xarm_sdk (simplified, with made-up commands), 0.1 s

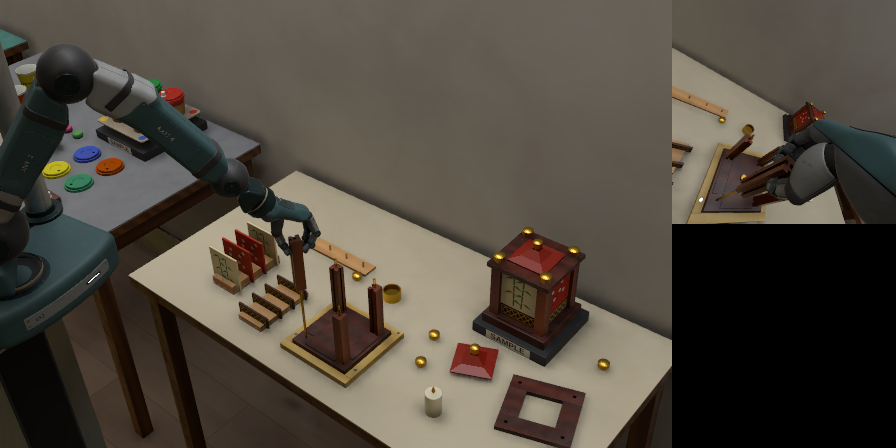R 409 423 283, 4 -2 -100, 61 79 0, 19, tips 15 30 124, 24 64 125, 7 64 125. Base. Camera 1317 -664 1361, -48 65 -59, 83 55 -7
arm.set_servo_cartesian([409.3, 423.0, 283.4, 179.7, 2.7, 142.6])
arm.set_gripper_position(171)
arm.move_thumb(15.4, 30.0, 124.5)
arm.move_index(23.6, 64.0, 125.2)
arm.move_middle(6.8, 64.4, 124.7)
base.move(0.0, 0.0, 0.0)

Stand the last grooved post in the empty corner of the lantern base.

arm.set_servo_cartesian([403.6, 422.1, 280.2, 179.7, 2.7, 143.1])
arm.set_gripper_position(40)
arm.move_thumb(15.5, 32.9, 123.8)
arm.move_index(23.1, 62.3, 125.3)
arm.move_middle(6.8, 63.2, 124.3)
